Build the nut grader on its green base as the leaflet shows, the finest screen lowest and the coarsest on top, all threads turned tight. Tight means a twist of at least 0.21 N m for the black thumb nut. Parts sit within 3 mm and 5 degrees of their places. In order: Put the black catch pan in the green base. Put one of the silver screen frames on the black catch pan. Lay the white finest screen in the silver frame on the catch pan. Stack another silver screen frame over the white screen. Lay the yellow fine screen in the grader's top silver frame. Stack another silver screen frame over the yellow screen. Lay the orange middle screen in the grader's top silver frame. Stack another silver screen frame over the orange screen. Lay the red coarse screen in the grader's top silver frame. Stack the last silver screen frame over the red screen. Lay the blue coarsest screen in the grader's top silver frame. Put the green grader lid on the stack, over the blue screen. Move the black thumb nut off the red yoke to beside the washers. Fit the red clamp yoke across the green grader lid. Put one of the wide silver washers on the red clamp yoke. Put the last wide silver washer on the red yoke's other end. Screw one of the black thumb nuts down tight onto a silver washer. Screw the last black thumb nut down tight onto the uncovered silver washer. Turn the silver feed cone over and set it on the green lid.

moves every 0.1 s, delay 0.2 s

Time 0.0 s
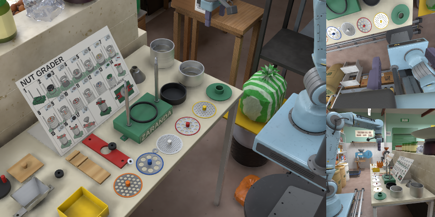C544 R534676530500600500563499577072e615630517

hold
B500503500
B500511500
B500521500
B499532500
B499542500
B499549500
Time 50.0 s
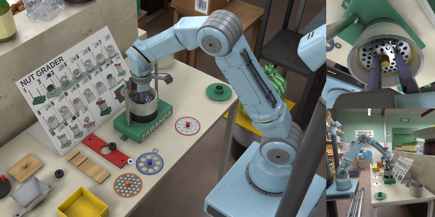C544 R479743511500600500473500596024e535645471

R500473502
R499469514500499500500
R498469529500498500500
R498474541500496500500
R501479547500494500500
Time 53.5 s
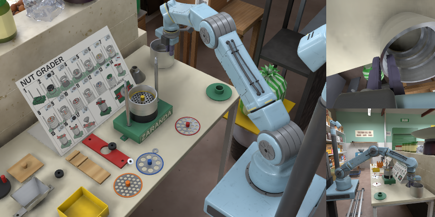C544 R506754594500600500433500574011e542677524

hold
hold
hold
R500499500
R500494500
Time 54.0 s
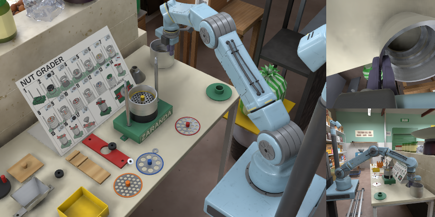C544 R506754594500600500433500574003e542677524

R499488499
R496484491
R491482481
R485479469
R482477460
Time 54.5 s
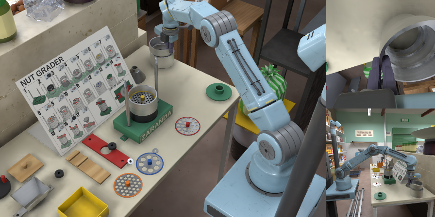C544 R504747590500600500433500574003e542673521

R480477455e493471466
R480478454
R480479453
R481480453
R480481453
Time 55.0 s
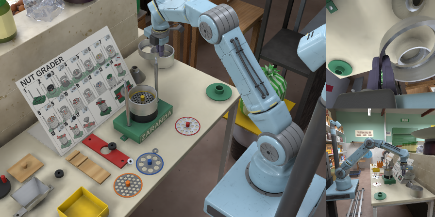C544 R493735566500600500433500574003e539658503

R479481452
R479481453
R479481453
R482484452
R487487449
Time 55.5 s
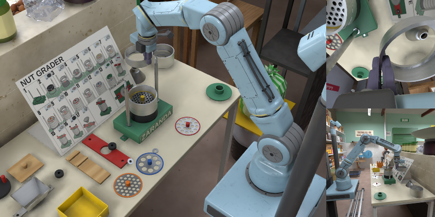C544 R481725540500600500433500574003e538648487

R497492448
R508499449
R518506451
R523510457
R520511470
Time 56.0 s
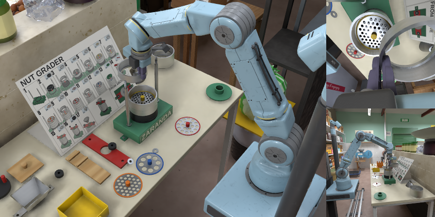C544 R482723512500600500433500574003e545639472

R514510481
R507507491
R502504497e499500496
hold
hold
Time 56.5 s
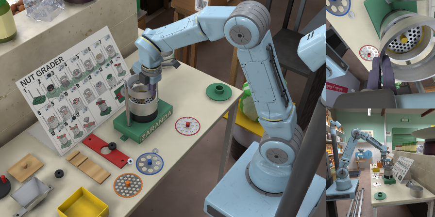C544 R488728503500600500433500574003e550636467

hold
hold
R500502501
R500504501
R500505501
R501505500
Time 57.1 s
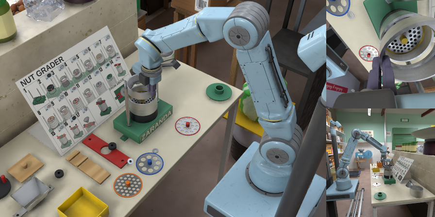C544 R488729503500600500432500574003e549637467

R501506500
R500506501
R500505501
R500505500
R500505500
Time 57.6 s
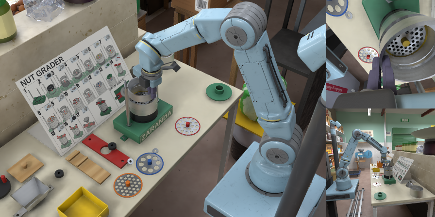C544 R488732503500600500432500574003e548637468

R500505500
R500504500
R500502499
R500502499
R500502500
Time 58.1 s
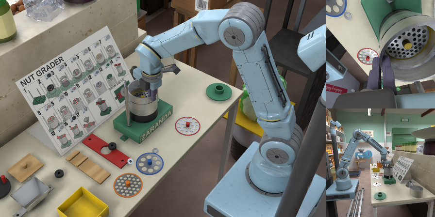C544 R488734503500600500432500574003e547638468

hold
hold
R500500500
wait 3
R500500500500500500510
R500500500500500500507
hold
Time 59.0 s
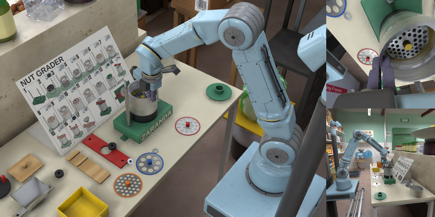C544 R488735503500600500432500574007e547638469

hold
R500498500
R501492499
R502486496
R503482491
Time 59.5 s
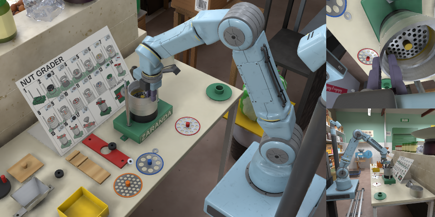C544 R488733503500600500432500574013e548637468

R502483482500501500519
R502488466500503500500
R500496453500506500500
R497505447500509500500
R492514448500511500500
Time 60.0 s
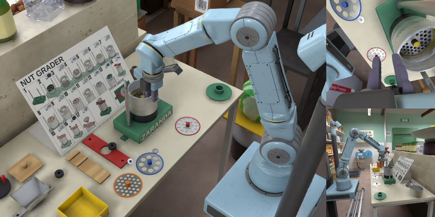C544 R489726489499600500436499577032e554634461

R487523453500513500500
R482529456499514499500
R481531456499514499500
R481529455500514500500
R482528454500513500500
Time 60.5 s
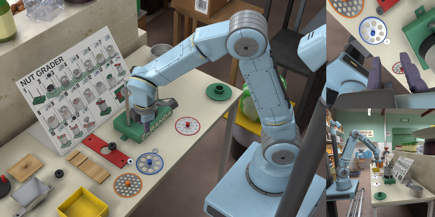C544 R481739463500600500457500590032e545637454

R482529456500511500500
R483531459500507501500e472518475
R486532465500504501500
R490527478
R495519490
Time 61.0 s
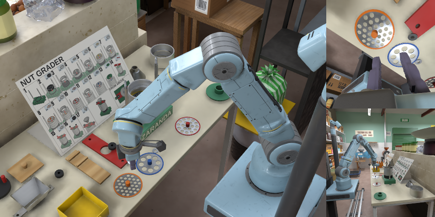C544 R471756440500600501473499596032e529646442

R499509496
hold
R500500501
hold
R500500500
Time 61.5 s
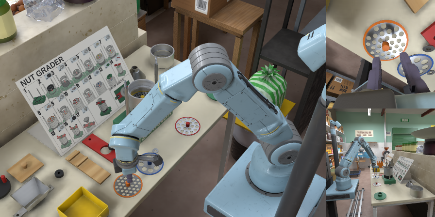C544 R470761437500600500473500596032e526649440

R500500500
R498508500
R496519499500500500490
R496522500
R498518503
R499511503
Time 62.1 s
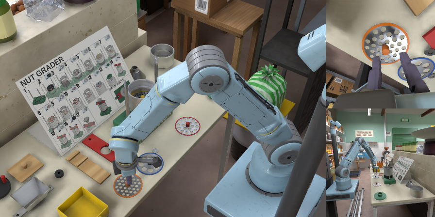C544 R469766437500600500473500596026e521653440

hold
hold
R500500501500500500478
hold
R500500500
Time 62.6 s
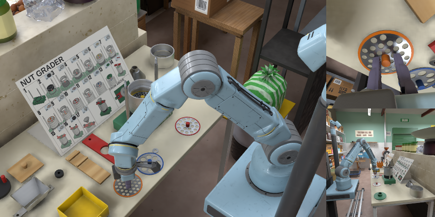C544 R469770438500600500473500596022e519654440

hold
hold
hold
hold
R500495500
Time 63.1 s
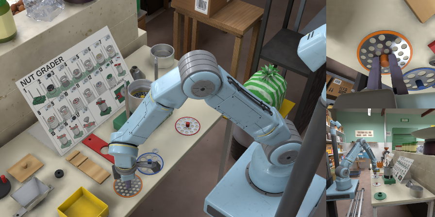C544 R469770438500600500473500596014e519654440

R501488501
R504478508
R507469516
R510465526
R513465533
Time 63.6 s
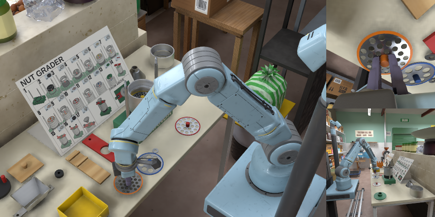C544 R470763440499600500473500596014e525649443

R513465538
R513466540
R513467540
R513467539
R515467538
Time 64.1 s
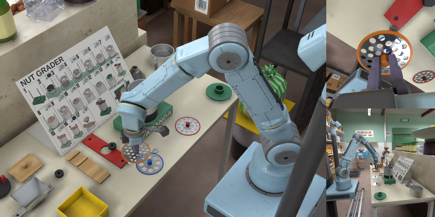C544 R477744459500600500473500596014e541639453

R518468538
R518470539
R515472542
R506479546
R497486549
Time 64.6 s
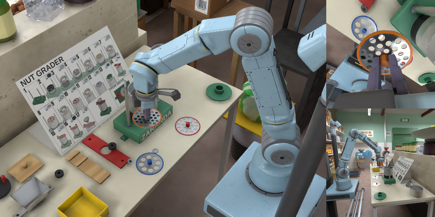C544 R486726481499600500473500596014e554633458

R488494548
R482500546e474513518
R483505536e475514515
R487507524
R493507512
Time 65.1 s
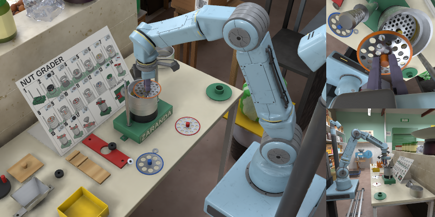C544 R482722506500600500473500596014e545639468

R497507504
R499504500
hold
hold
R500501500
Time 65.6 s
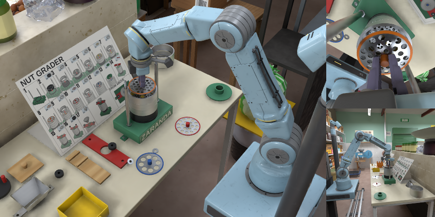C544 R479725511500600500473500596014e542640470

R500503500
R500505500
R500506500
R500506500
R500505500
R500505500
